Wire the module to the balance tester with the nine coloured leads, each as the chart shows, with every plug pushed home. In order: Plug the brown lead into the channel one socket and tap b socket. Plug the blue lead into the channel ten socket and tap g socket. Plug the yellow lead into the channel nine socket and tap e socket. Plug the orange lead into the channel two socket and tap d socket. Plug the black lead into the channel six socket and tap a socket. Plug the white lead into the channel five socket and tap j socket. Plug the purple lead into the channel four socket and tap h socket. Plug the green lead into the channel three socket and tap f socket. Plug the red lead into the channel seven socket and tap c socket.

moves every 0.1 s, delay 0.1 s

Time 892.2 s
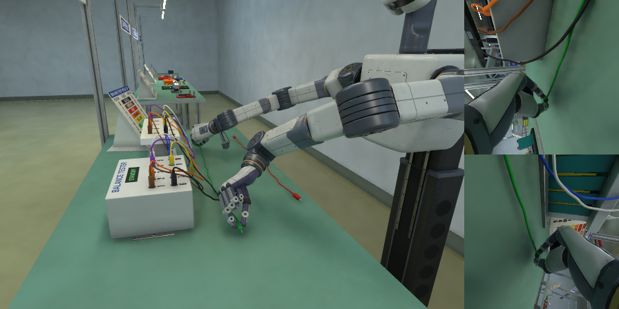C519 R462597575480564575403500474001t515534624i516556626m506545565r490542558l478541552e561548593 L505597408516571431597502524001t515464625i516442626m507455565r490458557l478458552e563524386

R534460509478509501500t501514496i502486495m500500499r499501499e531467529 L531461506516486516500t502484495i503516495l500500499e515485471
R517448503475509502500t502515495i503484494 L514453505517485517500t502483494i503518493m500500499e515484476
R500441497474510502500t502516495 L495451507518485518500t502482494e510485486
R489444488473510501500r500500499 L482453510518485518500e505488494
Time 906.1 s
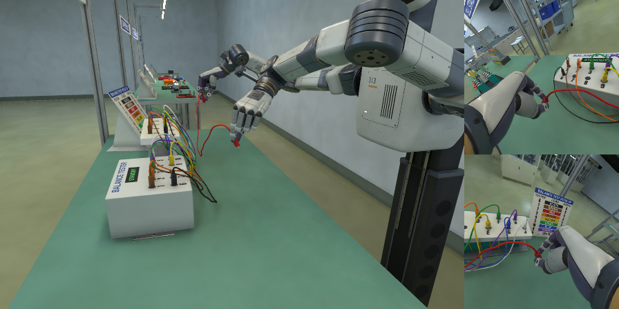C519 R467541561475594479410485541001t515534624i516557625m507545564r490542558l478541552e570530604 L499551439468594495539519590001t515465624i516443625m507456565r490458557l478459552e565491395

R469483448476512505500t501510497i501490497m500500499r500501499e463508470 L457486485515486519500t502489497i502510497m500499498l500500499
R469486447476511505500t501512496i502488496l500501499 L457487485515486519500t502488496i502512496
R469488447476512505500t501513496i502487495r500501499 L457489486515486519500t502486495i502513495
R468491446479510504500t502514495i503485494 L455493486513488518500t502485494i502515494
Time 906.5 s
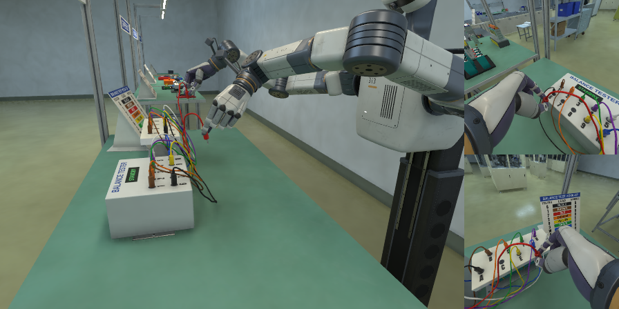C519 R456535541465583457418495557001t515535624i516557625m507545563r490543557l478541551e554534592 L483546434447585504519508598001t515465624i516443626m507455563r490457557l478458551e564496393

R467495445485508504500 L453499486512489515500t502485495r499499499e492515511
R472506452491505503500t501510497i501490497 L461511488509492511500
R480522465t501511496i501489496 L476527493
R489535481t502513496i502487495 L490537499e493532502
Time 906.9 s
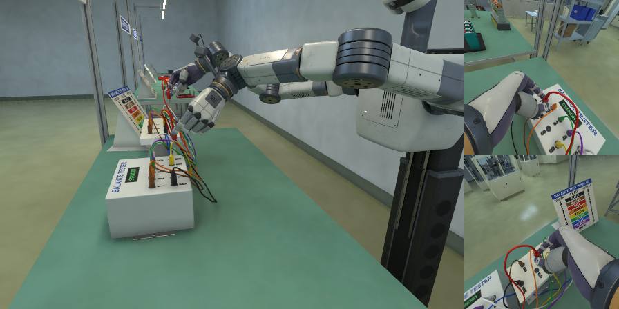C519 R442534517456569443425506566001t515535624i516557626m507545563r490543556l478542551e541538575 L463546427429570507502493600001t515465624i516443625m507455563r490457556l478458551e561502397

R496538493t502511497i502488496 L498537502e495535498
R500535500t501506498i501493498 L500532502t501490497i501510497e498529497
R501530501i500494498 L500527501t501494498i501506498e499526498
R500522500m500500501l501499501 L500520500m500501501r500500501e499521499
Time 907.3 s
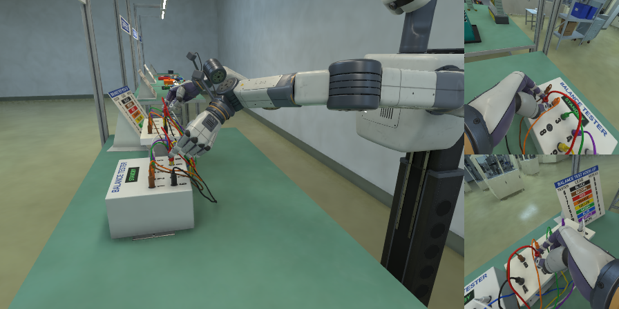C519 R440548514455569443425506566001t515535624i516557626m507545563r490543556l478542551e542544572 L461560428428569507503493600001t515465624i516443626m507455563r489457556l478458551e558515397

R500515500r500499501 L501514500r500501501l501500501
R500509500 L501508500i501506498
R501504500 L500504500
R501502500 L500502500
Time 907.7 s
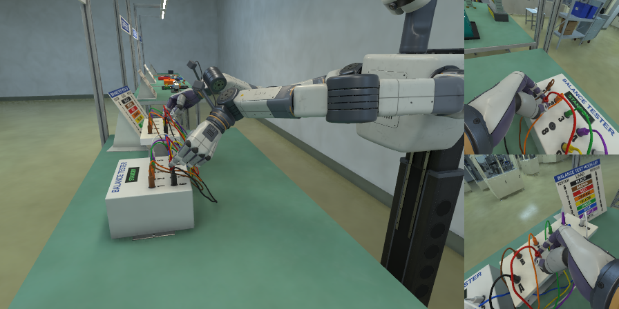C519 R440554513455569443425506566001t515535624i516557626m507545564r490542557l478541552e543547573 L461565428428569507503493600001t515466624i516443625m507455564r490458557l478459552e558521397

R500501500
hold
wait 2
R499501498 L500503501498500500500
R499502495500500501500e499500498 L500506502497500500500e499508503
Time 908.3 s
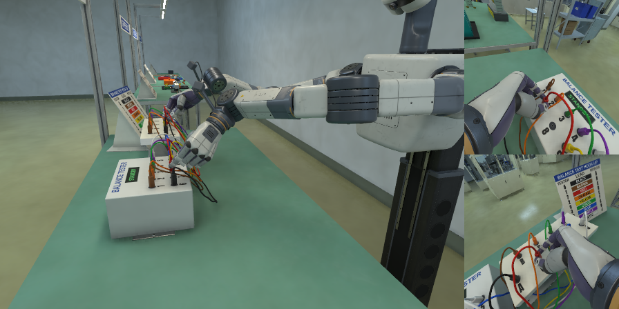C519 R440554513455569443425506566001t515535624i516557626m507545564r490542557l478541552e543547573 L461566428428569507503493600001t515465624i516443625m507455564r490458557l478458552e558521397

R498503493500500503500e500501499 L499506505e498511506
R498503494 L498503507e498509507
L498500510
R500501499 L498500510
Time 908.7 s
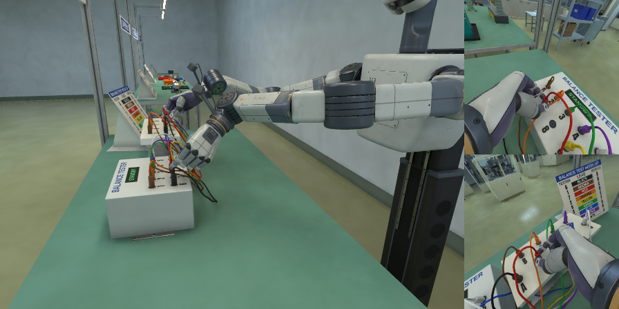C519 R439555511453568443425504566001t515535624i516557626m507545564r490542557l478541552e543548572 L461568429429570505503496600001t515465624i516443625m507455564r490458557l478458552e558525399

L497501510
L497501508
L499500503
L501500496
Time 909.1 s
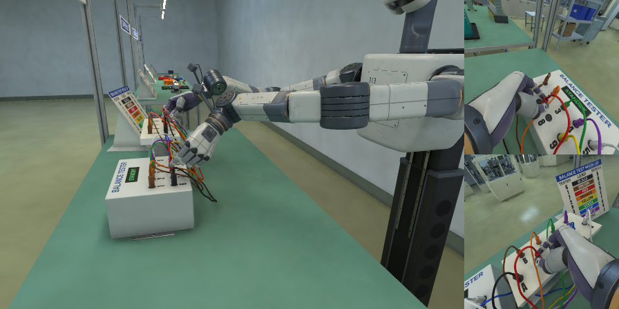C519 R439555511453568443425504566001t515535624i516557626m507545564r490542557l478541552e543548572 L460567433428570505503496600001t515465624i516443625m507455564r490458557l478458552e557525403

L502500493
L502500491
L503500491
L503499493
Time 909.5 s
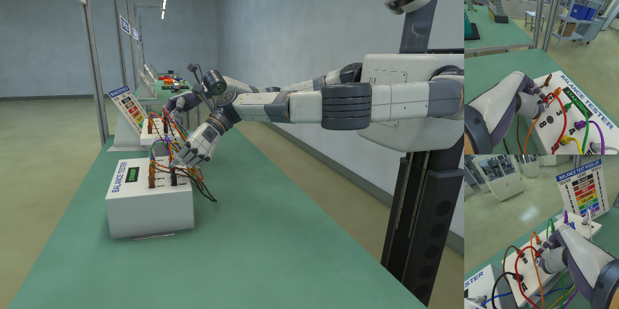C519 R439555511453568443425504566001t515535624i516557626m507545564r490542557l478541552e543548572 L461567431428570505503495600001t515465624i516443625m507455564r490458557l478458552e557525401

R500501499 L501500495
R500502499 L500501498
R500504500 L500504500
R499505500 L500505500
